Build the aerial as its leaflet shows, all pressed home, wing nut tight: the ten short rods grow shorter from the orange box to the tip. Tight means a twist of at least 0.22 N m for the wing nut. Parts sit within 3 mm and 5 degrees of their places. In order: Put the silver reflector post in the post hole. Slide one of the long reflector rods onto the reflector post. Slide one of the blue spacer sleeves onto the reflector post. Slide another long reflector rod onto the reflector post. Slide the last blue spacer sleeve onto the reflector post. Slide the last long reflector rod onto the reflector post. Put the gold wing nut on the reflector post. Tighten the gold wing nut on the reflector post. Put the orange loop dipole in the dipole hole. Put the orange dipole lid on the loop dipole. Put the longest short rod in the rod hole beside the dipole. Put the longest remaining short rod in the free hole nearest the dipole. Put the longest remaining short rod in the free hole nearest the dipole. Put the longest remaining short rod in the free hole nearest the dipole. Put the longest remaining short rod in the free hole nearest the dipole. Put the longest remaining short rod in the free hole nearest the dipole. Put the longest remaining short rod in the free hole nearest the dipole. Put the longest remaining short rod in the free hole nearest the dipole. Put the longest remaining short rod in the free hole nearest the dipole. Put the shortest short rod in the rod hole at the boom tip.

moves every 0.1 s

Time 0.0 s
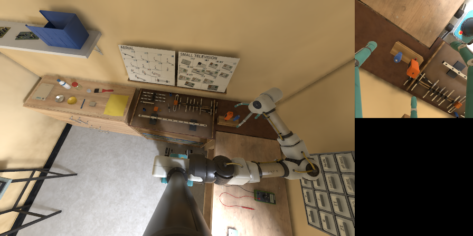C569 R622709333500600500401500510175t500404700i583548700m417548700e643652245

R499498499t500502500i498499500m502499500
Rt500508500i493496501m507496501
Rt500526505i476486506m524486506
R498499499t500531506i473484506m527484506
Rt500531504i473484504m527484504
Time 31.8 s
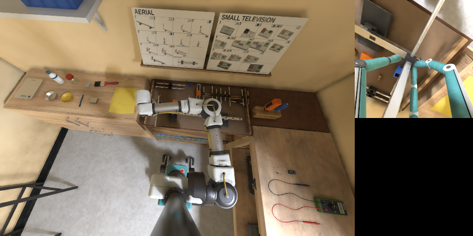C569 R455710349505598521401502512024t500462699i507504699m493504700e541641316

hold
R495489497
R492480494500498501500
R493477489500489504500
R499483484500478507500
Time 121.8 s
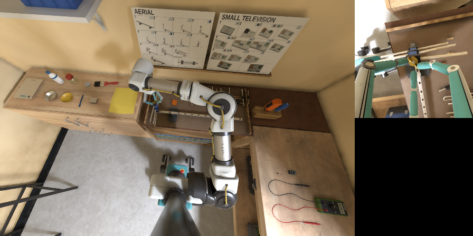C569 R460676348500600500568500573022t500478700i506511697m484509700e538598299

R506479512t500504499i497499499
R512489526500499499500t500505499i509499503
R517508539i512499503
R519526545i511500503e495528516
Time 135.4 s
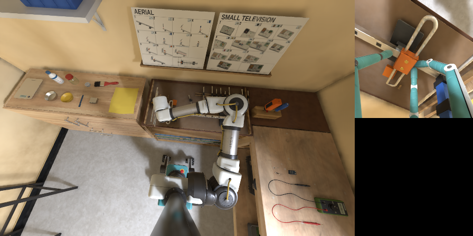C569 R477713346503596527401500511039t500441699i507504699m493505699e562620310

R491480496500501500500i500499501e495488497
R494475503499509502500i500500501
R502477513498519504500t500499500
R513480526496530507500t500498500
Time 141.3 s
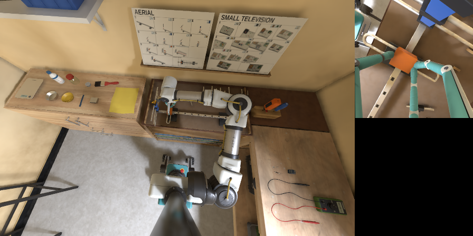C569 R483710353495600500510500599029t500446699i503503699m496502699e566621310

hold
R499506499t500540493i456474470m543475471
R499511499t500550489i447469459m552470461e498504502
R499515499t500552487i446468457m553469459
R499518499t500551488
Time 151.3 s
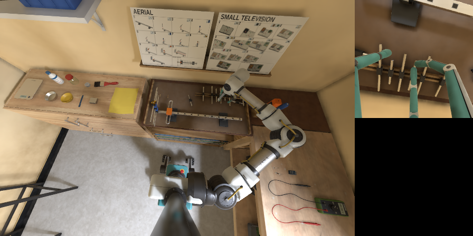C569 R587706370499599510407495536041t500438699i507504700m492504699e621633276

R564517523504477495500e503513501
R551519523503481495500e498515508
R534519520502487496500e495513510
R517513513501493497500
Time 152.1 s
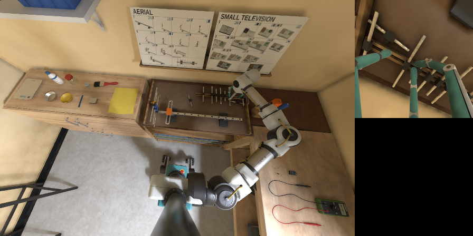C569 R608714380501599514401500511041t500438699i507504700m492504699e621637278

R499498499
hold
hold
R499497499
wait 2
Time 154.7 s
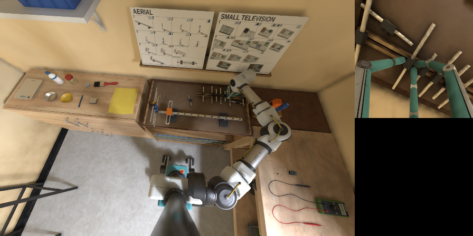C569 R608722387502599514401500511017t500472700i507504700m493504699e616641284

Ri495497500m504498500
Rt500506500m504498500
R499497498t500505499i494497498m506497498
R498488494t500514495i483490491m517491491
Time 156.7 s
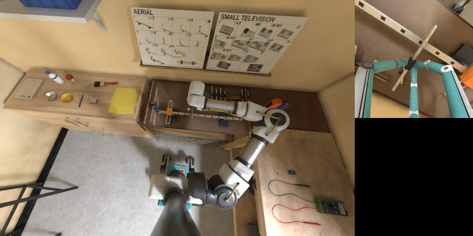C569 R525703352502599516400501507007t500479698i503502699m496502699e601623293

R419508476498502505500
R432510480499502504500e461502524
R447508485499502503500e468501518
R469505490
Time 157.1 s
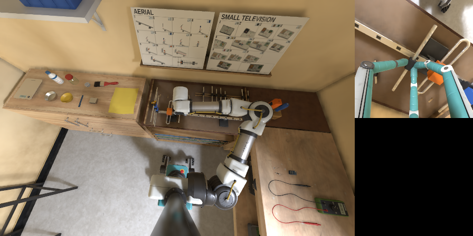C569 R499706344498599514401497510007t500479698i503502699m496502699e587623302

hold
hold
hold
R499499499
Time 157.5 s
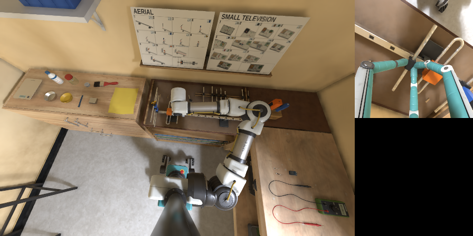C569 R497706343497599514401496510007t500479698i503502699m496502699e585623303

R499501500
R499506499501500501500
R500512499
R500516499501499501500
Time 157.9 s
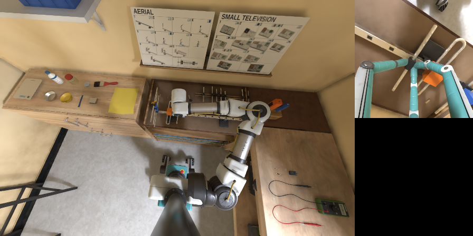C569 R497709343496599514401495510007t500479698i503502699m496502699e586624303

R500515499
R499510499
hold
hold
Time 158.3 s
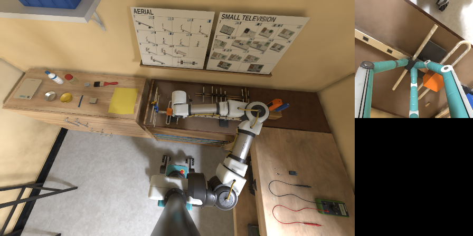C569 R497712343496599515401495509007t500480698i503503699m496503699e586626304

hold
R499505499t500534486i457474470m543475471
R499510499t500543480i448469459m551470460
R499515499i448469458m552470459
R499518499
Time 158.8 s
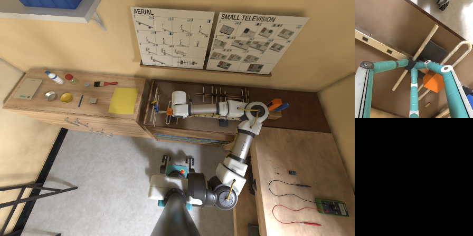C569 R497713344496599515401494509006t500481697i502503699m497503698e586627305

Rt500542480
R499514499
R499503499
R499494499t500542481i449469460e501496498
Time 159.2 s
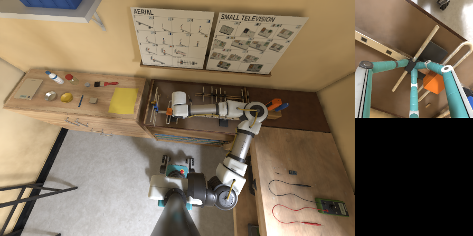C569 R497714344496599516401495509005t500481696i502503698m496503698e586628305

R499492499m552469460e501492497
Re502494497
hold
hold
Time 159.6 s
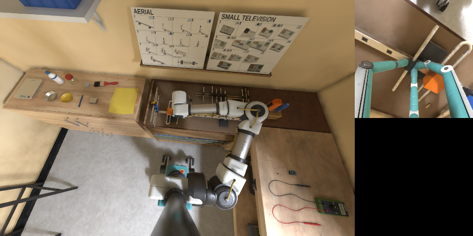C569 R497713343496599514401495509006t500481696i502503699m496503699e586627304

hold
Rt500512495i475484485m525485486
Rt500486500i505501501m496502501
R499494499t500483500i505502501m496502501
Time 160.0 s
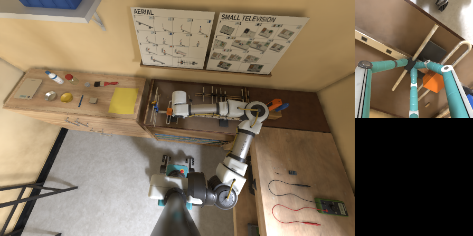C569 R497713343495599515401494509009t500477696i504502699m496502699e587627303

Rt500482500
Rt500496501i502501500
Rt500507501
Rt500510501
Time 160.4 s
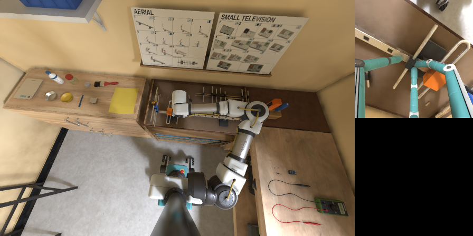C569 R497712344496599515401494509022t500466697i507505700m493505700e586626304

Rt500507500i501499499m499499499
Ri501498499
Ri501497500m500498500
hold
Ri500497501m501497501
hold
R499498499i499498501m501498500
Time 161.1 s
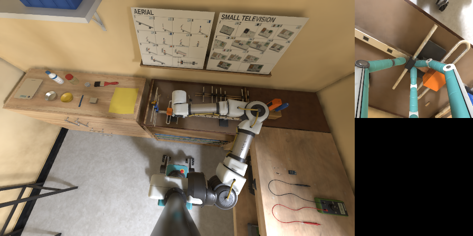C569 R497712344496599515401494509017t500473697i508504700m492504700e586626304

R497489498i499498500
R497478500i499499499m501499498
R509472511498500499500i499499498m501500498
R525472524496500497500t500499501i500501499
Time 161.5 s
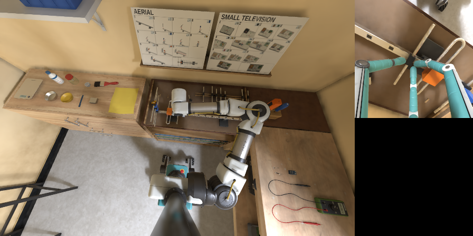C569 R498707345496599514401495509015t500473697i507503699m494503699e586624304

R543477536495499496500t500498502m499502501
R537485529t500497501m499501501
R522492516t500498501
hold
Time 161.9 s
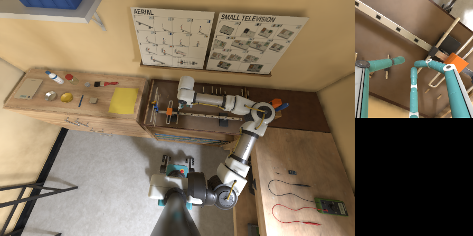C569 R509701354499600510400498509018t500470699i507503699m493504699e589624301

hold
R510498507500500499500
R523497516499500498500
R536496525499499497500
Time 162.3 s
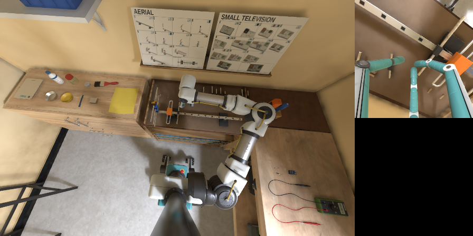C569 R513701356500600509400499508019t500469699i507504699m493504699e591624301

R542496529498499497500
R545498530499499497500
R546500530500500497500e511505495
R547504528502500497500e512507495
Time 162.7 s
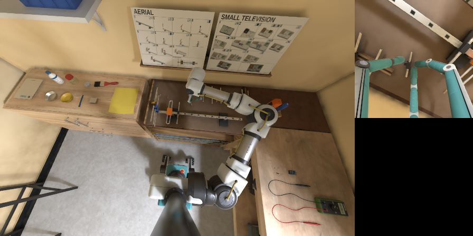C569 R528701366503600507400502507019t500469699i507504699m493504699e594626299

R547507527503500497500e513507494
R548510525504500498500e517510492
R548513524505500499500
R548515523506501499500
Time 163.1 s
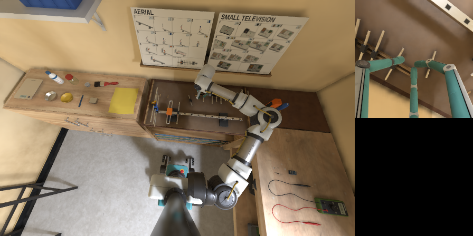C569 R544704375505599511400504508019t500469699i507504699m493504699e600628296

R548515522506501500500
R548515521507501501500
R547515521508501502500
R543513518508502502500e519512487
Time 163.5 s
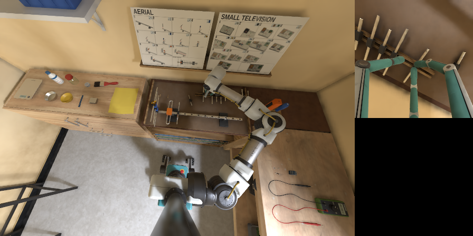C569 R561709383504598518400502509019t500469699i507504699m493504699e607634292

R536510515507502502500
R522505509
hold
hold
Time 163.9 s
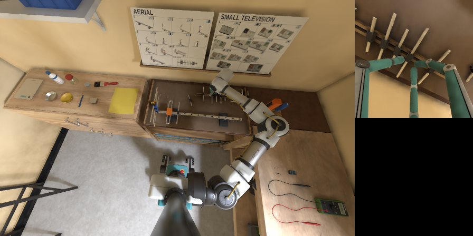C569 R570712388502597524401500511019t500469699i507504699m493504699e611636289

hold
R499498499
R499500500
R500510502
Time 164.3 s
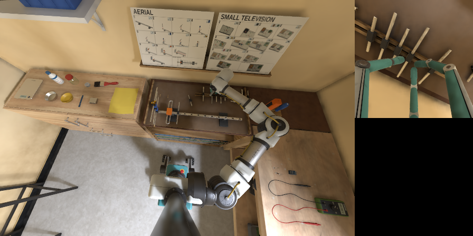C569 R570713389502597524401500511019t500469699i507504699m493504699e611636289

R500521505
R501528506
R500526506
R500517504
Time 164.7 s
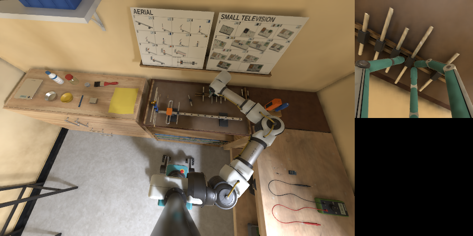C569 R571721391502597524401500511019t500469699i507504699m493504699e610640291

hold
hold
hold
hold
Rt500505500i496498500m504498500
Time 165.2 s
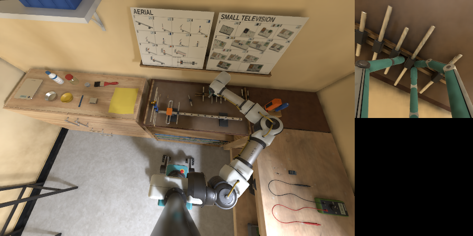C569 R571723391502597524401500511019t500470699i507504699m493504699e609642291

hold
Rt500505500m504498500
Rt500504500i497499500m504498500
Rt500505500
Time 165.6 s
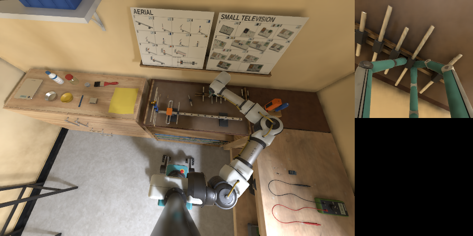C569 R571723391502597524401500511011t500475699i505502700m495503700e609642291

R499497498t500503499i494497498m506497497
R498488493t500512496i483491491m517490491
R495478485t500521492i472485484m528484484
R483470472500499500500t500524492i469483482m531483482e510485488
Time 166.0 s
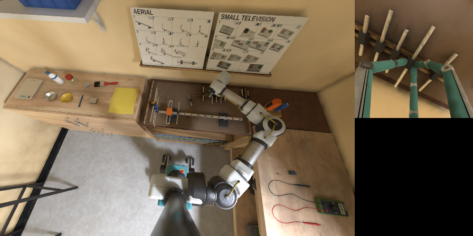C569 R570719388502597524401500511007t500478698i504502699m496502699e611640290

R469469460499499501500e510483487
R452471453498498501500e506482490
R440475450e499484497
R432480450497498501500e491485505
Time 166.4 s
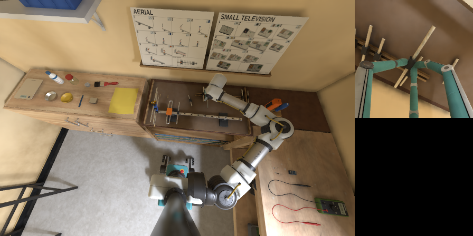C569 R557711376501597523400499509007t500479698i504502699m497502699e613634286

R429483451497499500500
R427487452
R427490452498500501500
R427495451500501502500e476489517
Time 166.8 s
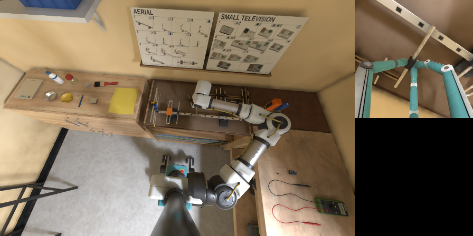C569 R530705357501598521400499508007t500479698i504502699m497502699e607629291

R431499451502501502500
R443503456503501502500
R457505464503501503500
R475504478
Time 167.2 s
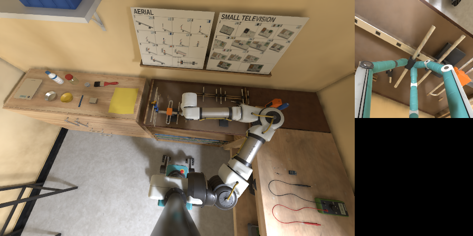C569 R512706343499597525401496510007t500479698i504502699m497502699e599626296

R488502489
hold
hold
hold
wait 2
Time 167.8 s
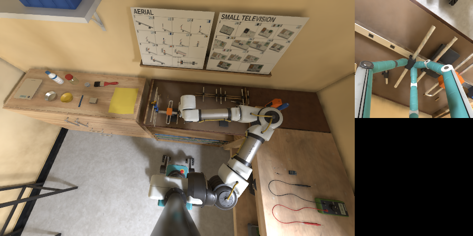C569 R510707342498597525401495510007t500479698i504502699m497502699e599627297

hold
R499500500
hold
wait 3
R499505500500502500500
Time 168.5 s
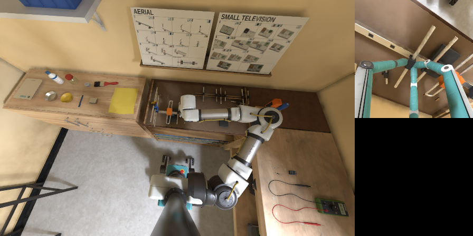C569 R510707342498597525401495510007t500479698i504502699m497502699e599627297

R499512500500503500500
R499516500
R499515500
R499510499
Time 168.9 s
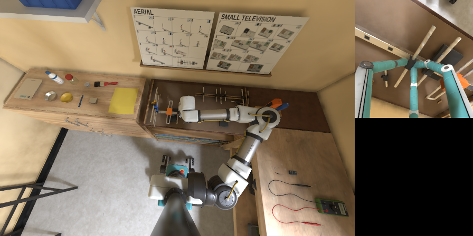C569 R510711343498597525401495513007t500479698i504502699m497502699e598629298

hold
hold
hold
R499506500499500500500
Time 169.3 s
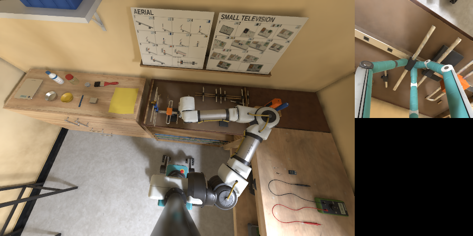C569 R510711343499597525401495513007t500479698i503502699m497502699e598630299

hold
hold
R499499500
R499493500
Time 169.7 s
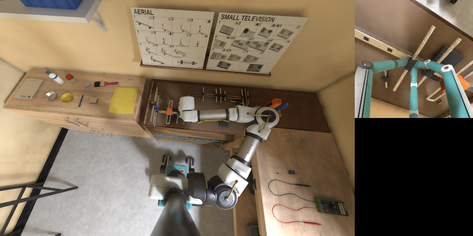C569 R510711343499597525401496513007t500479698i503502699m497502699e598629299

R499492500
hold
hold
hold
